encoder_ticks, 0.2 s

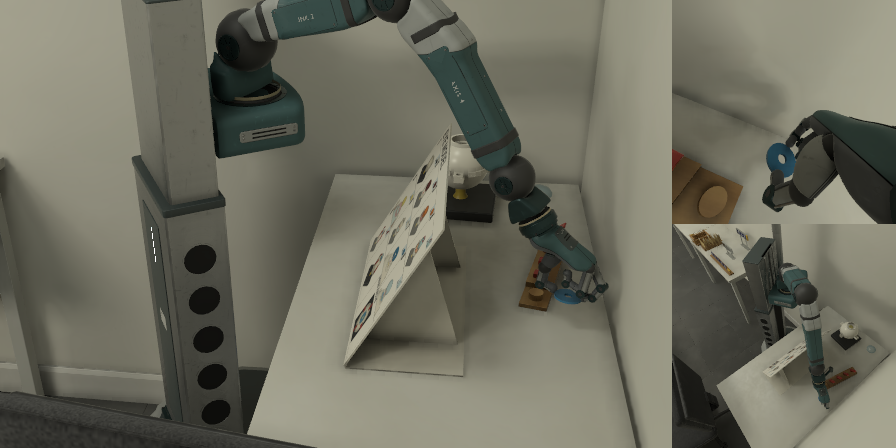R joints 56 62 85 -4 0, 435 -532 49, 0 1 -100, 56 -83 -1, 25, tips 16 19 106, 17 74 108, 6 45 64. Torso joints 679. Base. Camera -426 -1558 887, 34 81 -47, 92 -40 -2
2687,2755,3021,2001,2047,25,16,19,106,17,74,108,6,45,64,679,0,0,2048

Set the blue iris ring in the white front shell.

2640,2683,3093,2005,2046,10,16,23,105,17,71,107,6,45,64,679,0,0,2048
